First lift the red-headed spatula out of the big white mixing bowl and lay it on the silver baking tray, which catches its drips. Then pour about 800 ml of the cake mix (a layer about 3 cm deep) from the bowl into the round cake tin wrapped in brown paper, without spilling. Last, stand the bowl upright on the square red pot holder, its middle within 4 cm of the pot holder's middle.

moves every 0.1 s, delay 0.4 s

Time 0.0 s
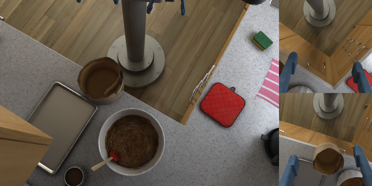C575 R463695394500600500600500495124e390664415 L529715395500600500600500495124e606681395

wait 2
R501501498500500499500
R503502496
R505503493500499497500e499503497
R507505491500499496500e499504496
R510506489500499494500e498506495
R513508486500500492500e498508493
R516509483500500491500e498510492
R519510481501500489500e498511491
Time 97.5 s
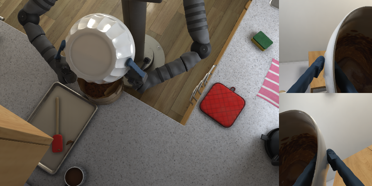C575 R429719362524405518403477510005e367759416 L489719344476403507411524539006e576765378

hold
R502494501498499502500
R502494500 L497493503501503500500
R502494499499499502500 L497492502
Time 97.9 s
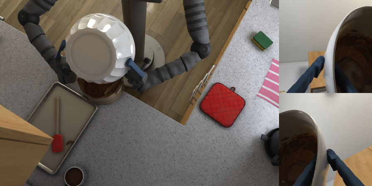C575 R429719362525405519403477510005e367759416 L489719344476403507411524539006e576765378

R502493498500499501500 L497492500502503499500
R502493498500499501500 L497492500502504499500
R502493498500499501500 L497492500503504499500
R502493498500499501500 L496492500
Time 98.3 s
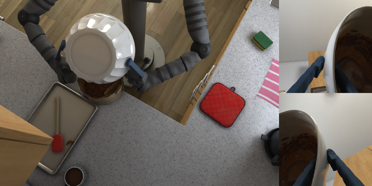C575 R429719362525405518403477510005e367759416 L489719343476403506411524539006e576765378

R501493498500499501500 L496492500502503499500
R501493498500499501500 L496492500503503499500
R502493498501499501500 L496492500503503499500
R502493499501499501500 L497492501
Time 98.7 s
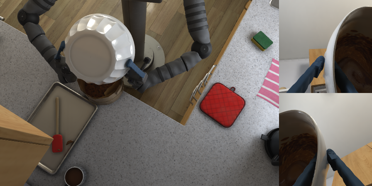C575 R429718360524404515403478509005e367759417 L489718342476403503411524540006e577765378

R502493498 L497492500502503500500
R501493497500499501500 L496492500502503500500
R501493497500499501500 L496492500503503500500
R502493498501499501500 L496491501503504499500
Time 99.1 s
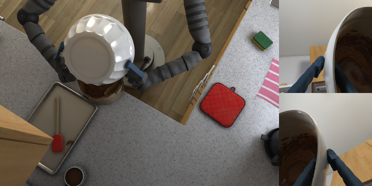C575 R428718359523403511403478509005e366759417 L488718341474403500412523541006e578765379

R502493499 L496491501503504499500
R502493498500499501500 L496492500
R502493498500499501500e500495497 L496492500502504500500e500495497
R501493498500499501500e500495497 L496492500503503500500e500495498
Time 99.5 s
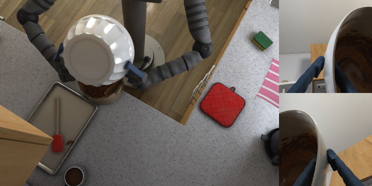C575 R428717358522403508403479508005e366759417 L488718340474404496412522541006e578765379

R501493498500498501500e500495497 L496492500503503500500e501495498
R502493498500499501500e500496497 L497492500502503499500e501495498
R502493498500499501500e500496497 L497492500502504499500e501495498
R502493498500499501500e500496497 L497492500502504500500e501496498
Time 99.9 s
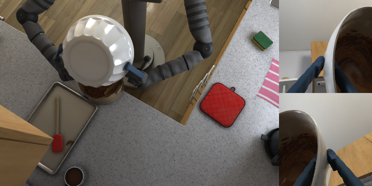C575 R427717356521402504402480507005e365758418 L488717338473404493412522543006e579764379

R502493498500498501500e500496497 L497491501502503500500e500496498
R501493498500498501500e500496497 L496491500502503500500e500496498
R501493498500499501500e500497498 L496492500502503500500e500496498
R502493499e500496498 L497492501502504500500e500496498
